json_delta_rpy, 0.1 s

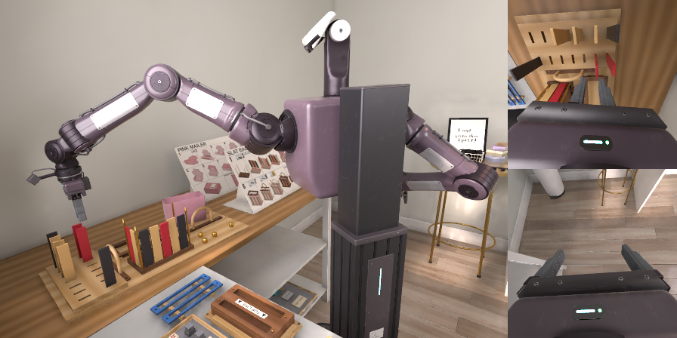R 322 -477 -5, 40 -55 -73, -81 -59 0, 110. L 253 766 182, 1 -4 -100, 94 34 0, 24. Base. Camera -721 499 542, 92 -28 -27, -31 -95 -6

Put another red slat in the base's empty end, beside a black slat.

{"left": {"position": {"x": 1.3, "y": 4.0, "z": -5.2}, "rotation": {"roll": 0.5, "pitch": 0.5, "yaw": 2.5}}}
